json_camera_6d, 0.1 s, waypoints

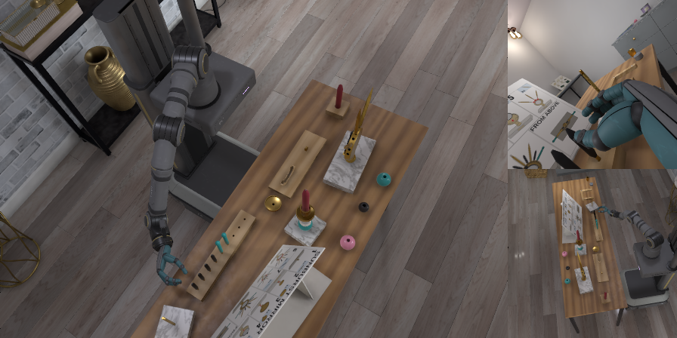R -222 326 1292, 84 44 -32, -53 77 -35, 19, tips 13 23 105, 20 55 105, 5 55 105. Base. Camera 2103, -10 -46 -88
{"arm": {"position": [-0.222, 0.326, 1.292], "rotation": [-0.092, -0.459, -0.883, -0.534, 0.772, -0.346], "gripper": 0.019, "thumb": [0.013, 0.023, 0.105], "index": [0.020, 0.055, 0.105], "middle": [0.005, 0.055, 0.105]}, "base": [0.000, 0.000, 0.000]}

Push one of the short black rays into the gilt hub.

{"arm": {"position": [-0.204, 0.340, 1.297], "rotation": [-0.081, -0.462, -0.883, -0.535, 0.768, -0.353], "gripper": 0.019, "thumb": [0.012, 0.023, 0.105], "index": [0.020, 0.055, 0.105], "middle": [0.005, 0.055, 0.105]}, "base": [0.000, 0.000, 0.001]}
